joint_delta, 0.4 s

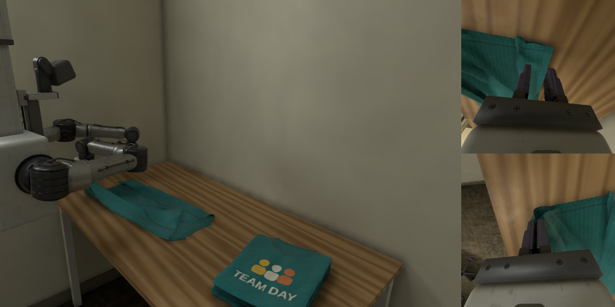R joints 85 -7 -90 92 77 -72 15, 391 230 120, 7 34 -94, 100 -7 4, 3. L joints 91 28 -98 68 93 -91 -55, 636 214 112, -9 10 -99, 99 -8 -10, 26. Torso joints 209. Base. Camera -346 -1194 690, 77 57 -29, 60 -80 3

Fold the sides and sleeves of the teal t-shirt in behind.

R501500499498497502495501
